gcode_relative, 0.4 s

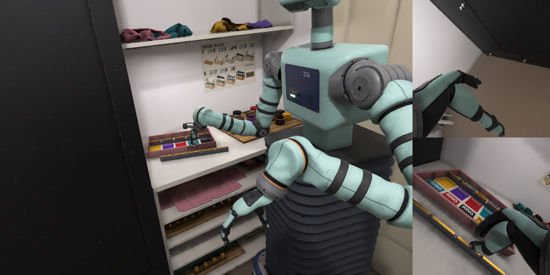R 408 -405 71, 20 -1 -98, -6 -100 0, 20, tips 13 23 105, 18 56 105, 3 56 106. L 418 310 162, 0 0 -100, -100 0 0, 81, tips 13 10 103, 18 -89 104, 3 -90 105. Base. Camera 575 722 590, -19 -90 -40, -97 24 -9

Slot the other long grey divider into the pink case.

T1 G91 G1 X0.1 Y0.5 Z-3.6 A0.0 B0.0 C-0.3 S20.1
T2 G91 G1 X-0.3 Y-0.1 Z0.2
